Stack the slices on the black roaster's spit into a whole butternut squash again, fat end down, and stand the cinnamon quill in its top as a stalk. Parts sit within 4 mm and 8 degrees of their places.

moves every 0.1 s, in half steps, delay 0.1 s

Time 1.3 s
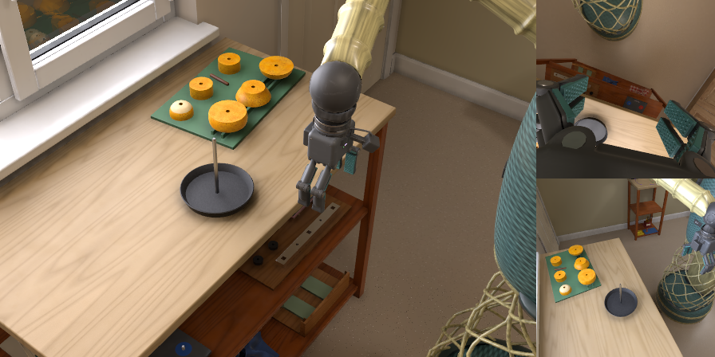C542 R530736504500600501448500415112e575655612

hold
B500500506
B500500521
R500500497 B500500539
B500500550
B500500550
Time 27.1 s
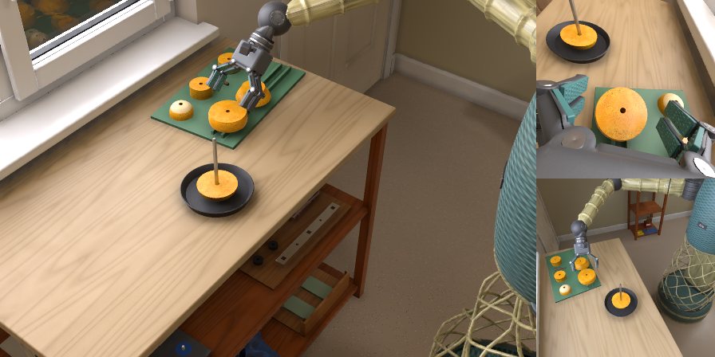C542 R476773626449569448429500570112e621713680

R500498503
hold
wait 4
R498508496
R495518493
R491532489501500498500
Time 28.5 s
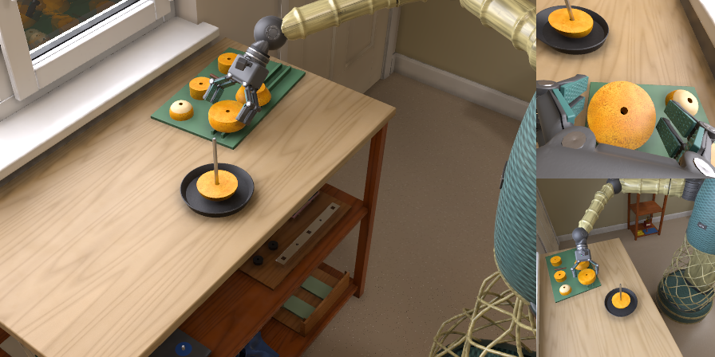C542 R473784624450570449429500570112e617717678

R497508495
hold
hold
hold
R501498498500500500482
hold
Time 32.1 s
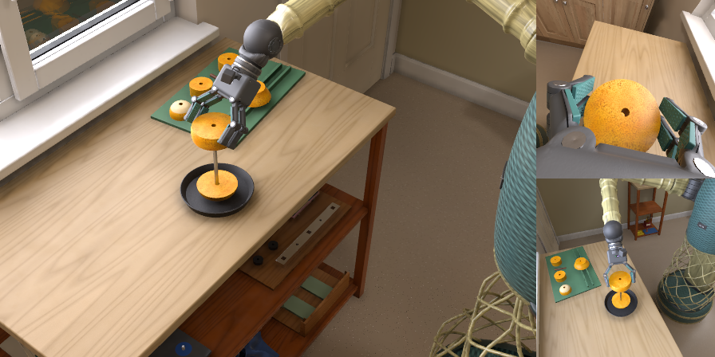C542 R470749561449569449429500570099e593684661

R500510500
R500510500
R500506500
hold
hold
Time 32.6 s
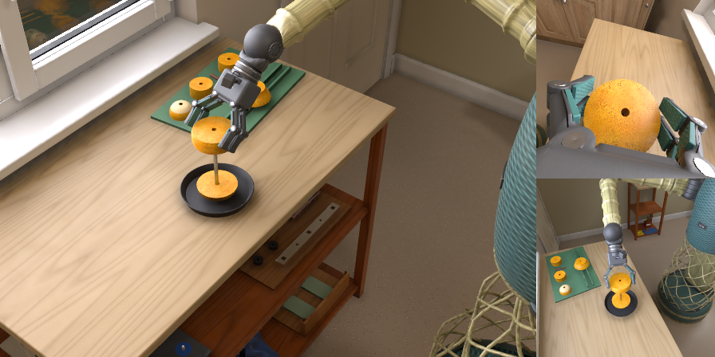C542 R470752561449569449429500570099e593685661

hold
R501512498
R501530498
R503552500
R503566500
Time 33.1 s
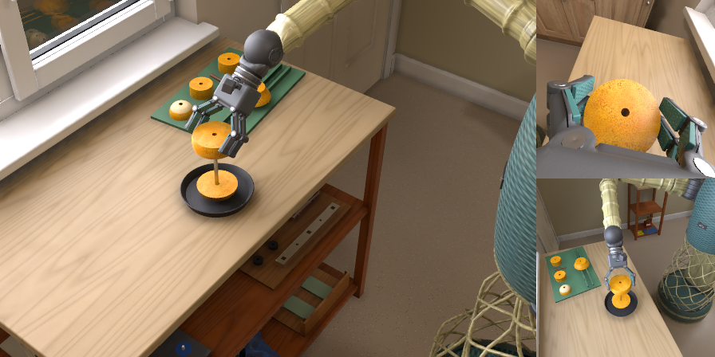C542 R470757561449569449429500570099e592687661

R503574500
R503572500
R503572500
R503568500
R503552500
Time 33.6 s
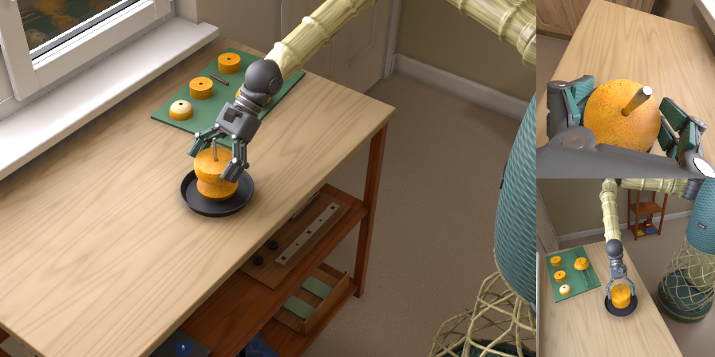C542 R470774561449569448429500570099e589695660

R503536500
R503522500
R503516500
hold
hold
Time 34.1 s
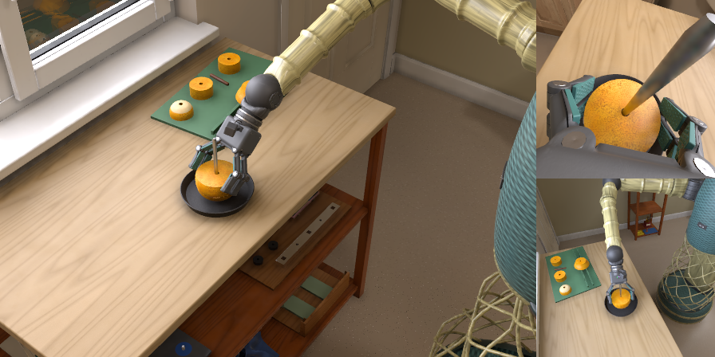C542 R470784561449569449429500570099e587700659

hold
R501502498501500498513
hold
hold
hold
R500490500
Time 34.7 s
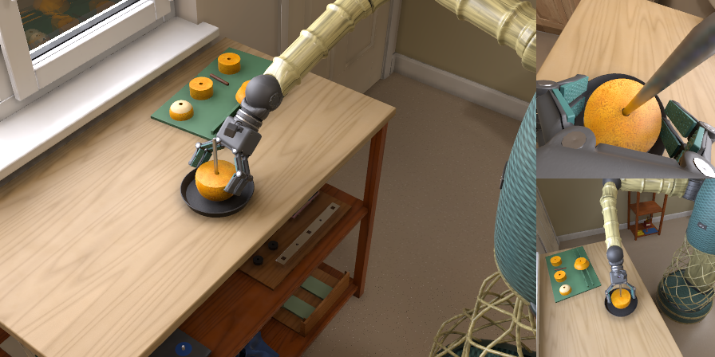C542 R470784561449570449429500570112e587699659

R500476500
R502454507
R504430520
R511432546
R520460578
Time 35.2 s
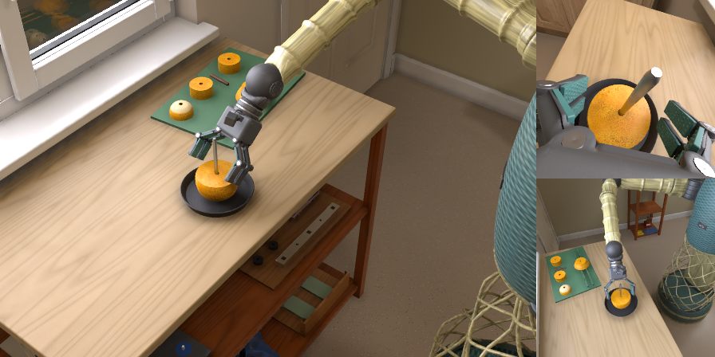C542 R470775563449570449429500570112e590696661

R525488600
R525502609
R525504606
R525504606
R525506606
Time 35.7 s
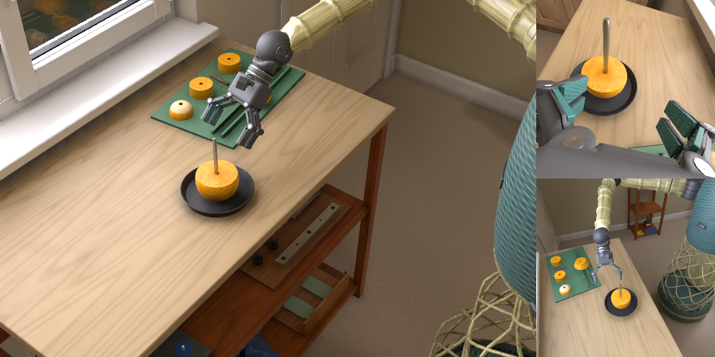C542 R477770588449569449429500570112e608701673

R525504606
R525506606
R525504606
R526504604
R525502606
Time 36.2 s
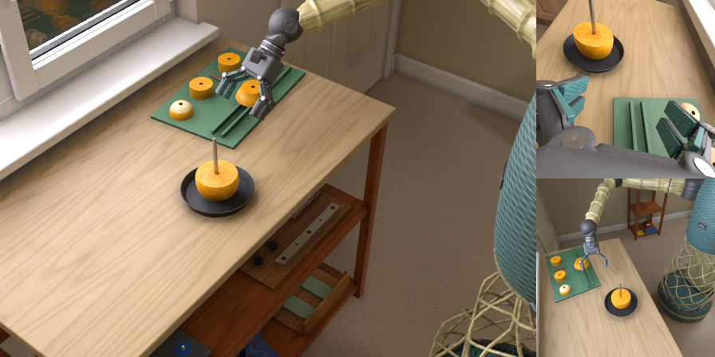C542 R484772617449569449429500570112e625709681

R525504606
R525504606
R524504595
R520504578
R513502559
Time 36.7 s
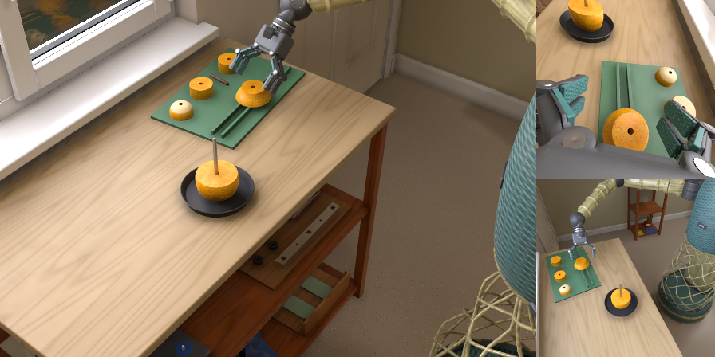C542 R490773645449569448429500570112e638713685

R507500538
R504500520
hold
hold
hold
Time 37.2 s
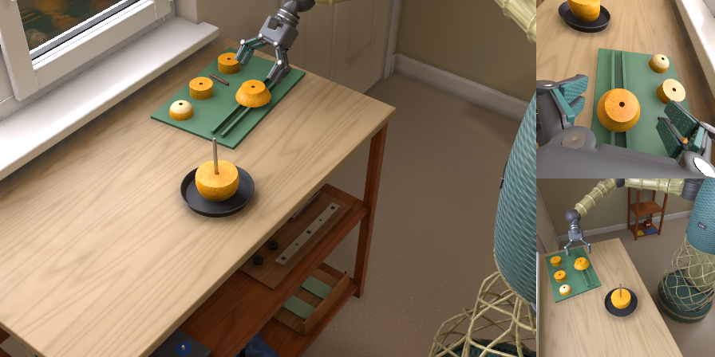C542 R493773655449569449429500570112e640714686

hold
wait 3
R498508496
R494518492
R489534488
R487542484
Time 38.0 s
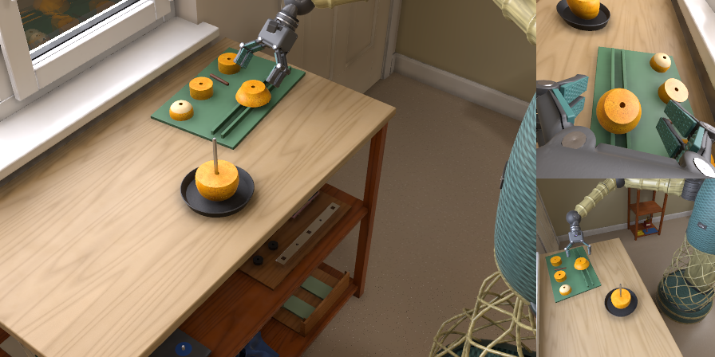C542 R492776654449569449429500570112e640715685

R487544484
R489540488
R492530491
R495516493
R498506496
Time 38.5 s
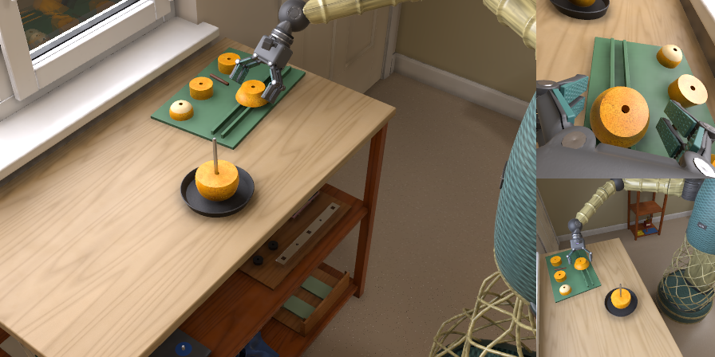C542 R489786651449569449429500570112e635719684

hold
hold
R500500497500500500476
hold
hold
R500498500
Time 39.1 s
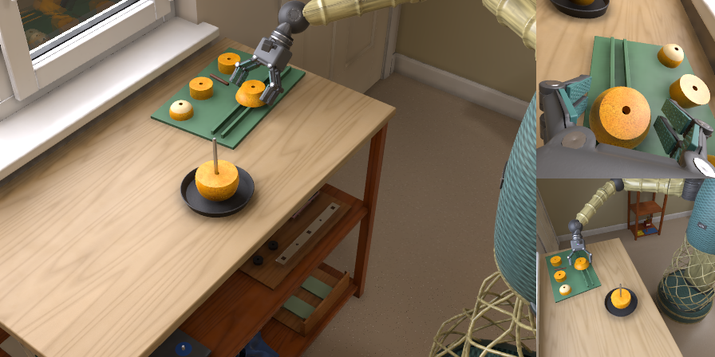C542 R489787651449569449429500570096e635720684

R500496500
R498484496
R498468487
R491454461
R486448433
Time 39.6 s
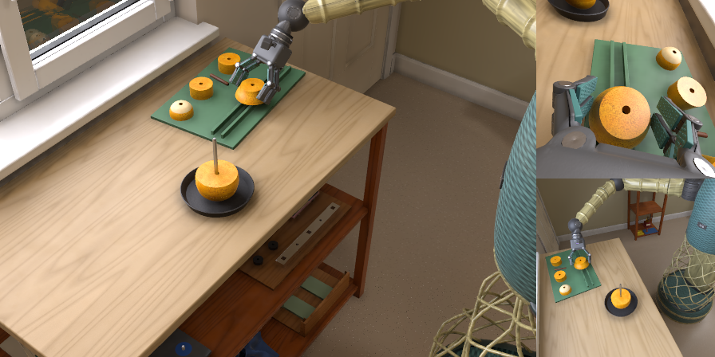C542 R488785651449569449429500570094e635718684

R482448411
R480450404
R480450401
R480452401
R480452401
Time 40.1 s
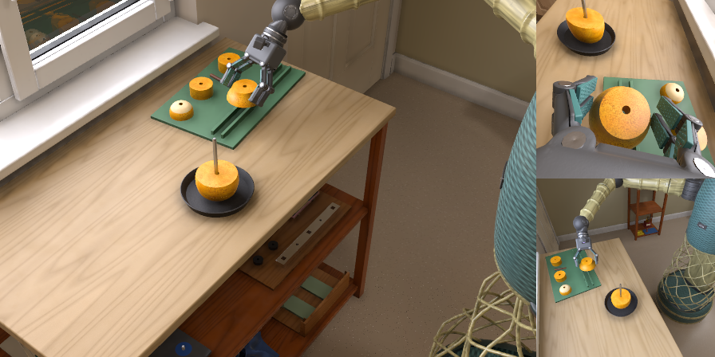C542 R484771628449570449429500570094e628710682

R479452398
R481452399
R480452401
R480452401
R480454401
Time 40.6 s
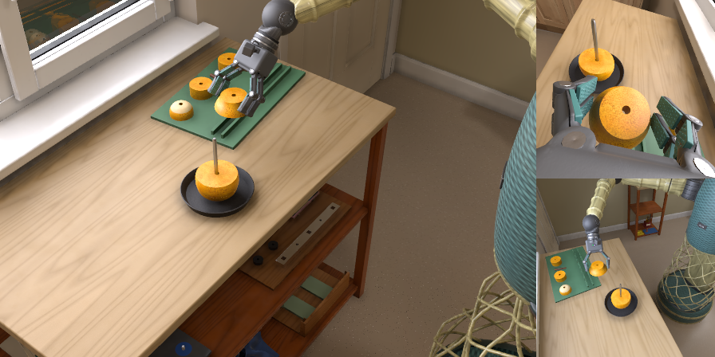C542 R478759601449569449429500570094e616700677

R478452400
R480450401
R481452402
R483458406
R484482420e454464461
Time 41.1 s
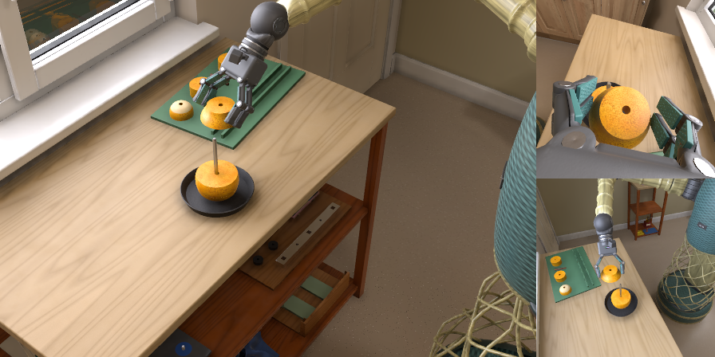C542 R473746575450570449429500570094e602687667

R488506440e464478469
R493518468
R499522489
hold
hold
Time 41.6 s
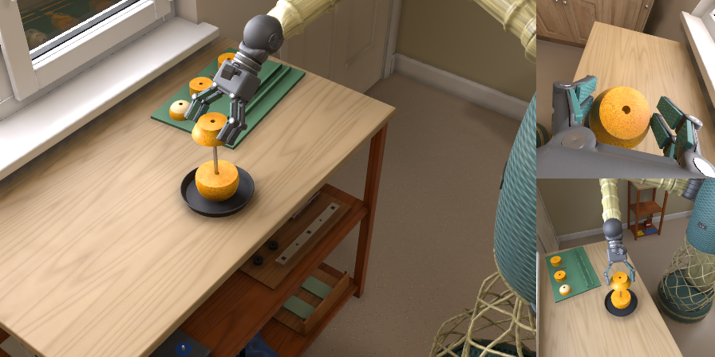C542 R470747562450570449429500570094e594683661

R500498500
hold
hold
hold
R501500498
R503504500
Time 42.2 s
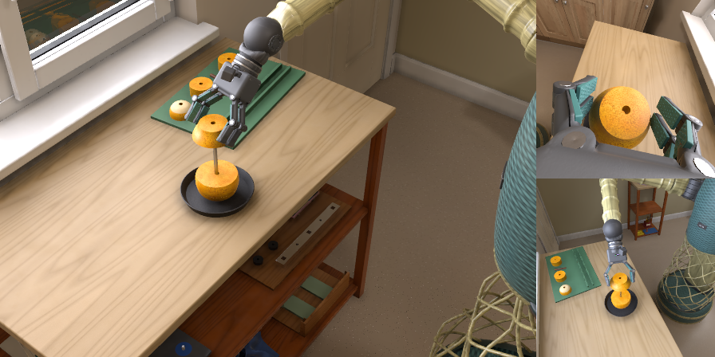C542 R470748562450570449429500570094e593683661

R504510501
R502512501
R500510500
R500510500
R501510498
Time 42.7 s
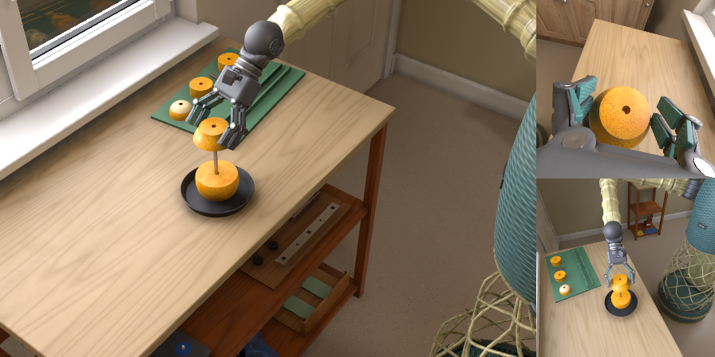C542 R470751562449570449429500570094e593684661

R501512498
R500510500
hold
hold
hold
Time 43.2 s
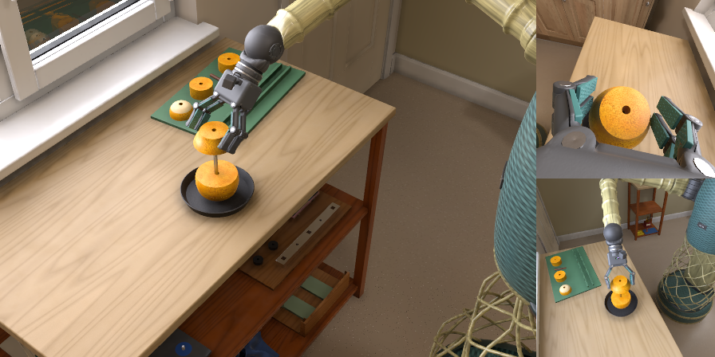C542 R470753562450570449429500570094e593685661

R501512498
R501528498
R503550500
R503564500
R503570500
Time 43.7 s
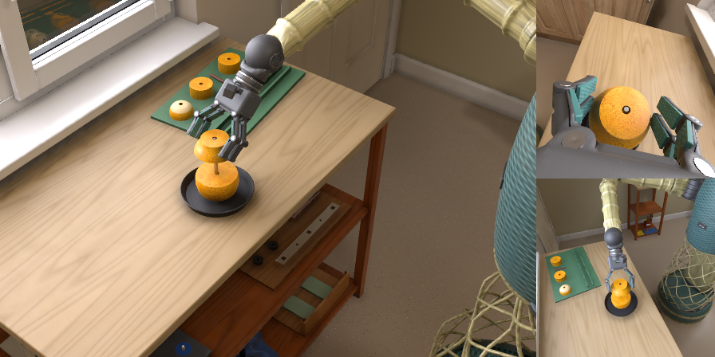C542 R470761562449569449429500570094e592687661

R503566500
R501550498
R501536498
R503522500
R503514500
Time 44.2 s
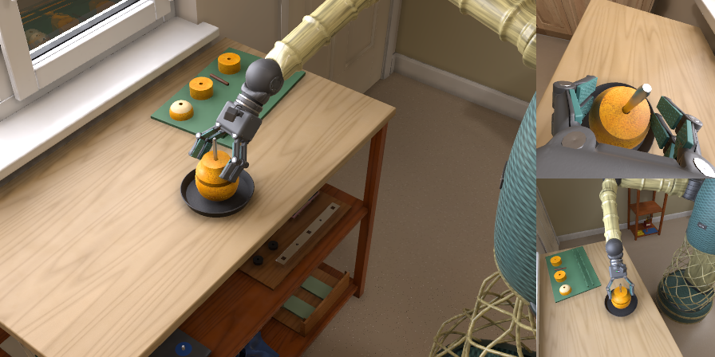C542 R470775562449569449429500570094e589694660

R503508500
hold
hold
R500498500500500500500
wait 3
R500500500500500500518
hold
